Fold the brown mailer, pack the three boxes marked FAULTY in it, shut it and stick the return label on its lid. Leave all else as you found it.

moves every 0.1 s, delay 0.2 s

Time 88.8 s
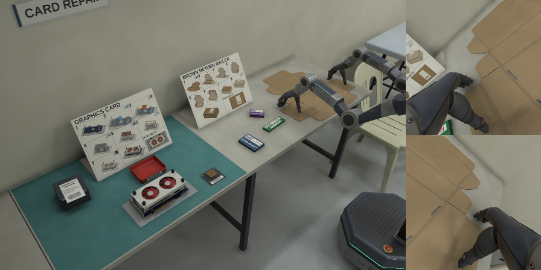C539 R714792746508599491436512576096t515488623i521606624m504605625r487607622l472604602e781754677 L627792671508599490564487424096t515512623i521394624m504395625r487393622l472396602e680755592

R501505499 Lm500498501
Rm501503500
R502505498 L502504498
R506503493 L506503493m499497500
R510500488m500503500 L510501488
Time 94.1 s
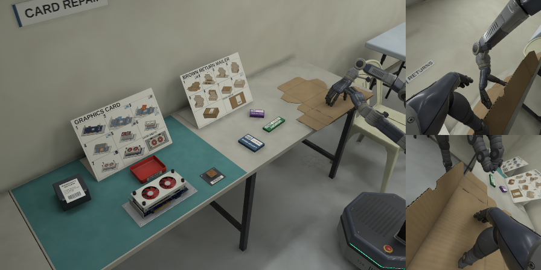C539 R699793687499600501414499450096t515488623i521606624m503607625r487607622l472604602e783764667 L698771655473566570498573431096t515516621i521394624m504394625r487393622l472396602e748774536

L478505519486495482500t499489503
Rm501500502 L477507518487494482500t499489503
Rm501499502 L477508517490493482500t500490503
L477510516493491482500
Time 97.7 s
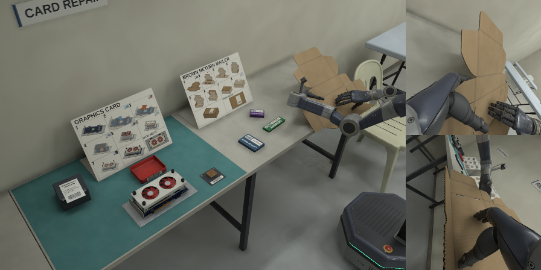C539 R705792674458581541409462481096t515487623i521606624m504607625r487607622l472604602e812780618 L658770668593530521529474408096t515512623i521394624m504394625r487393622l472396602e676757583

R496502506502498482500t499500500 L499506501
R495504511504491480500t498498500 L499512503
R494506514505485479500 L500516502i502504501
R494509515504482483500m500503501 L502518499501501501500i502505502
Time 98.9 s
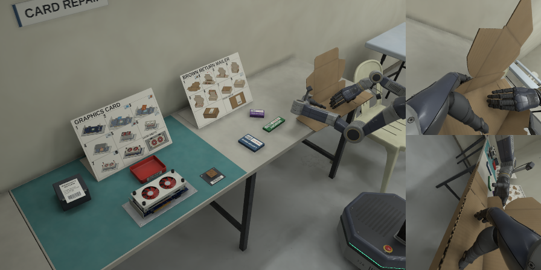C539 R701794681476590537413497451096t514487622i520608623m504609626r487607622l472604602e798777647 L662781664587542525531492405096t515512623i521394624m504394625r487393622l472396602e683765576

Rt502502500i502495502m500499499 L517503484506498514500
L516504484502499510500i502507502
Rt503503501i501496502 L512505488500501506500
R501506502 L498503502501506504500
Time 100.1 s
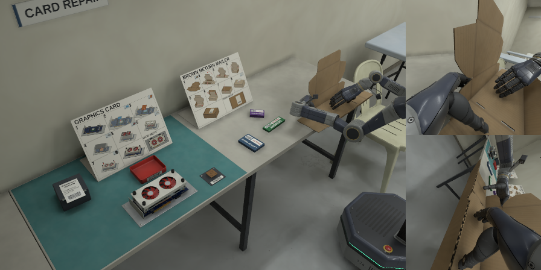C539 R701794681476590537413497451096t514486622i522608623m504607625r487607622l472604602e798777647 L659787664575563522512521403096t515512623i521398625m504394626r487393622l472396602e681762579

Rt505505502i499491503 Li500504501
Li500505501
Li500505501
Rt505505502 Li500506502
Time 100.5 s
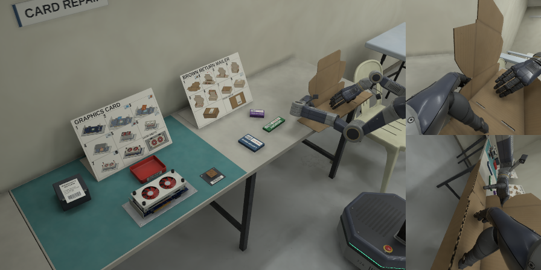C539 R701794681477590537413498451096t514487623i521606624m504607625r487607622l472604602e798777647 L659787664575563523512521403096t515512623i521399625m504394626r487393622l472396602e681762579

Li500506502
Rt505506502 Li500507502
hold
hold
Rt505506502
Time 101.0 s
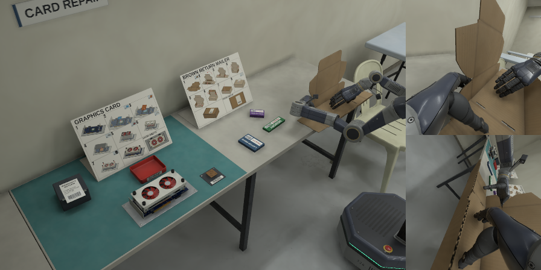C539 R701794681477590537413498451096t515487623i521606624m504607625r487607622l472604602e798777647 L659787664574563523512521403096t515512623i521401626m504394626r487393622l472396602e681762579

Ri501492502 Li500504501
hold
Li500503500
Rt505506502
Li501502500
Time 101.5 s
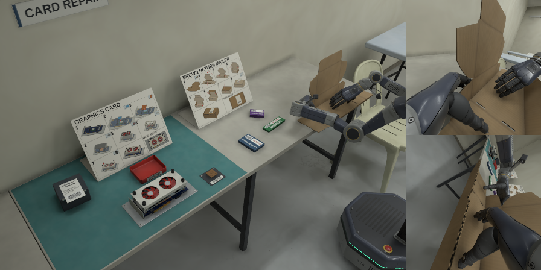C539 R701794681477590538413498451096t515487623i521606624m504607625r487607622l472604602e798777647 L659787664574563523512521403096t515512623i521401626m504394626r487393622l472396602e681762579

Li500505501
hold
Ri501491503 Li500506502
Li500506502
Ri501490503
Rt505506502i501489503 Li501503500
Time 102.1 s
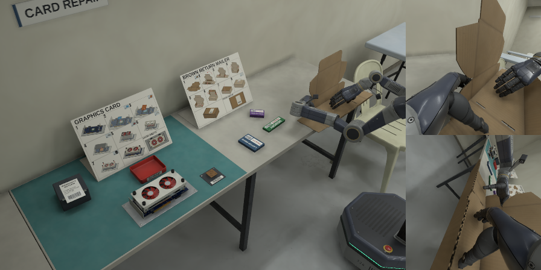C539 R701794681477590538413498451096t515487623i521606624m504607625r487607622l472604602e798777647 L659787664574563523512521403096t515512623i521401626m504394626r487393622l472396602e681762579

Li501502500
Rt505507502i501488503 Li501501500
Li500501500
Ri500487503
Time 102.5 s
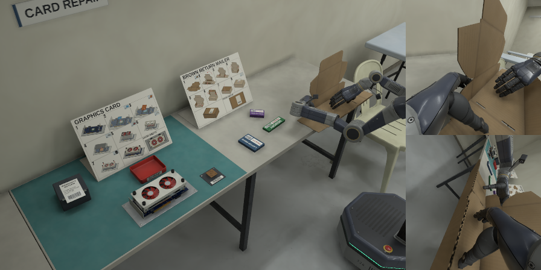C539 R701794681476590537413497451096t515487623i521606624m504607625r487607622l472604602e798777647 L659787664575563523512521403096t515512623i521402626m504394626r487393622l472396602e681762579

hold
Rt505508502i501487503
Li500503501
Li500504501
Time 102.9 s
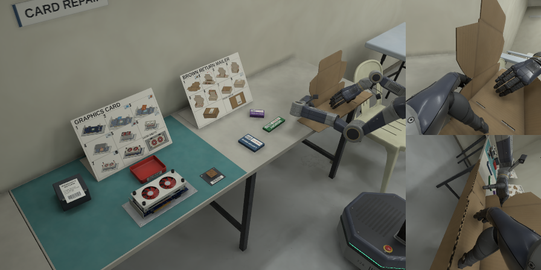C539 R701794681476590538413497452096t516487623i520604625m504607625r487607622l472604602e798777647 L659787664575563522512521403096t515512623i521401626m504394626r487393622l472396602e681762579

Rt505509503
Li500505501
hold
hold
Rt504508502 L503505498506498502500i501505501
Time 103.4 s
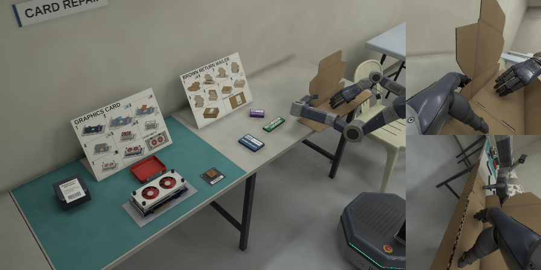C539 R701794681476590538413497452096t516489623i520604625m504607625r487607622l472604602e798777647 L659787664574563523512521403096t515512623i520401626m504394626r487393622l472396602e681762579

Ri502488503 L505510496512496505500
L505512495513496505500
R503505502 L505511496512497505500i500505501
R510490508497501498500t504507502 L505510497507498504500i500506501
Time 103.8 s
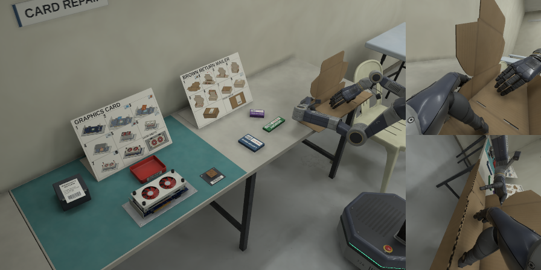C539 R701794681477590538412497452096t516489623i521603625m504607625r487607622l472604602e798777647 L660789663570562535515535407096t518513623i521402626m504394626r487393622l472396602e686767575

R518476515493503497500 Lt492500500
R529477525488506497500t499497499i500503499 L505509500502500500500
R539488532484508496500t496493498i499511497e505494517 Lt488501499
R543495535483509496500i499512497e507494517 Lt486501499
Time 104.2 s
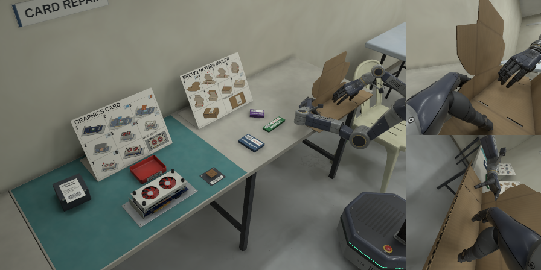C539 R707787685480593532411496455089t519495625i522592627m504607625r487607622l472604602e798776650 L660790663568563539515540409096t526512623i521403626m504394626r487393622l472396602e688769574

R543497536482510496500t498496499 L505508499t484501499i500505501
R542497535482509496500 Lt483501499
R543496535482509496500 Lt481501498
R543497536483509496500 Lt481501498
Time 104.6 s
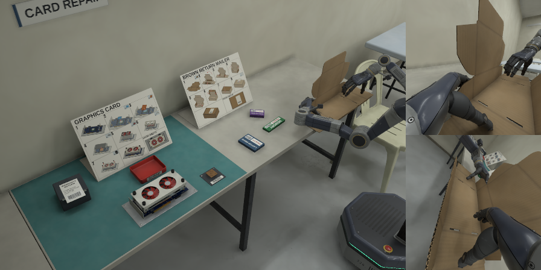C539 R729785702489599504404491472096t515488623i521605624m504607625r487607622l472604602e801773659 L660790663568562539516540410096t525512623i521404626m504394626r487393622l472396602e688768574

R539498537483510496500 Lt480502498
R519498542482511496500 Lt479502498
R497499546481511497500 Lt478501497
R484499542484510499500 Lt474501497
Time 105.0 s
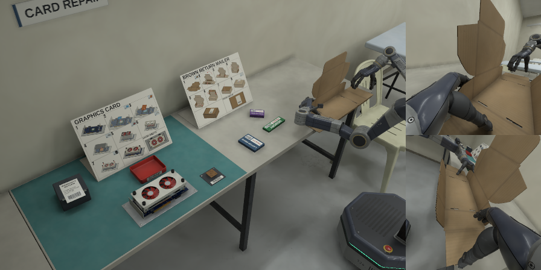C539 R744784718493597478401491490096t515488623i521605624m504607625r487607622l472604602e802765671 L660789663568562539516539409096t524512623i520404626m504394626r487393622l472396602e688768574

R478500535488509499500 Li501504501
R475500524492507499500 Lt473500496
R471500500497504500500 Lt473500496
R475501479500501500500 Lt472500496i501503501
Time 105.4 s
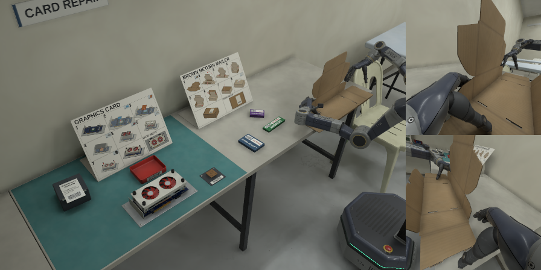C539 R737784732490591459400491504096t515488623i521605624m504607625r487607622l472604602e796753683 L660789663568562539516539409096t523513623i520405627m504394626r487393622l472396602e688769574

R496503470
R513504469 Lt475501496i501502500
R514504468 Lt473500495i501502500
R507504465500501499500e512524474 Lt472500495
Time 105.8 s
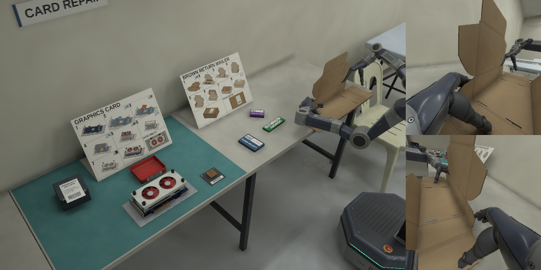C539 R732784724490590458401492506096t515488623i521606624m504607625r487607622l472604602e793755680 L660789663568562539517538409096t522512623i520405627m504394626r487393622l472396602e688769574

R497504464499504498500 Lt475501496i501499500
R489504465499507497500 Lt476501496
R481503468501510496500 Lt477502496
R475501472502513495500 Lt478502496i501500500
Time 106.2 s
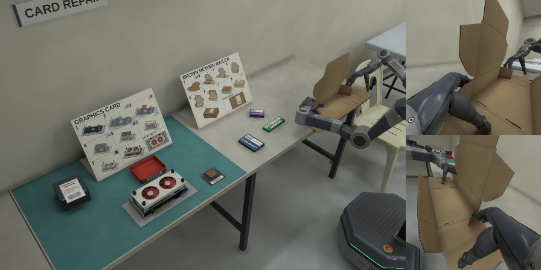C539 R733786707489591459401494513096t515488623i521606624m504607625r487607622l472604602e799769665 L660789663568562538516538409096t522512623i521404627m504394626r487393622l472396602e688768574

R471501476504517495500 Li501500500
R471501480506520495500 Lt478502496
R473501485508521497500
R483498491509516500500i500501500 Lt478503496i501501500
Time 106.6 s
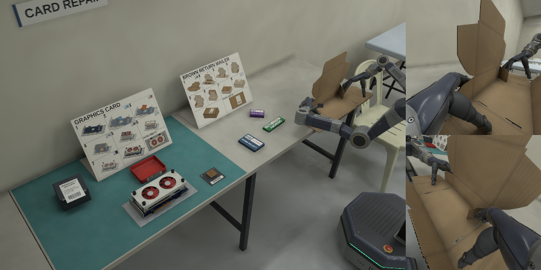C539 R721787696487594468408500538096t515488623i521605624m503606625r487607622l472604602e798775654 L660789663568562538516538409096t523512623i521402626m504394626r487393622l472396602e688768574

R507490499508498503500m501501500
R529482506507481504500m501502500 Lt479503496
R537479509507475505500 Lt479504496i501502501
R536479507509477507500 Lt480504496
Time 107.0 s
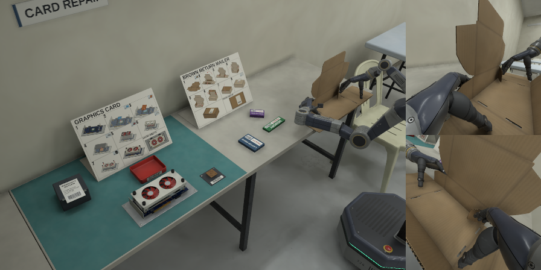C539 R722783696483597480408492538096t515488623i521606624m504606625r487607622l472604602e800776650 L660790663568562539516538409096t523512623i521402626m504394626r487393622l472396602e688768574

R533480501513482510500 Lt481504497i501503501
R529481496517487513500m500499500 Lt482504497
R526482493519490515500 Lt483504497
R525487487518492516500 Lt484504497
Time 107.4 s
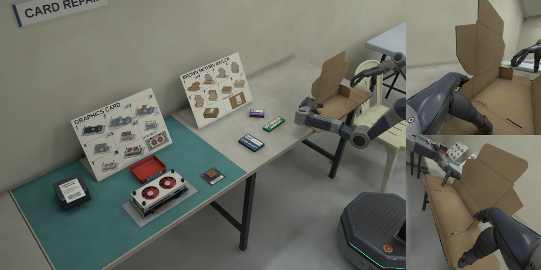C539 R735775697475596491403476511096t515488623i521606624m504607625r487607622l472604602e803776650 L660789663568562539516539409096t524513623i521402626m504394626r487393622l472396602e688768574

R523499473516493517500 Li500502500
R515510465513495515500 Lt484505496
R495521469508497510500 Lt485504497i500501500
R477524481503499505500 Lt485504497
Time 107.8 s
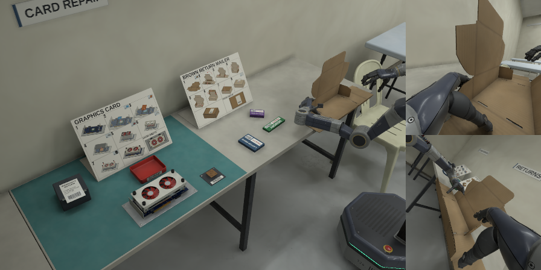C539 R745772690452587512412453490096t515488623i521606624m504606625r487607622l472604602e806780631 L660790663568562539516539409096t524513623i521402626m504394626r487393622l472396602e688768574

R473511501 Lt485504497i501502501
R475496516 Lt485504497i501503501
R474491519
R472491515 Li500505501
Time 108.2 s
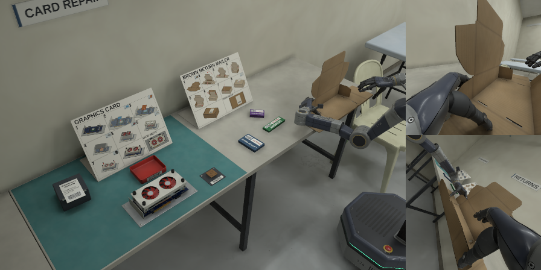C539 R736778685446582516416447486096t515488623i521606624m504606625r487607622l472604602e807780617 L660790663568562539516539410096t525511623i521400626m504394626r487393622l472396602e688768575

R470492507
R468494498t499502501
R469496489t500503501 Lt484503498i500504501
R472499481
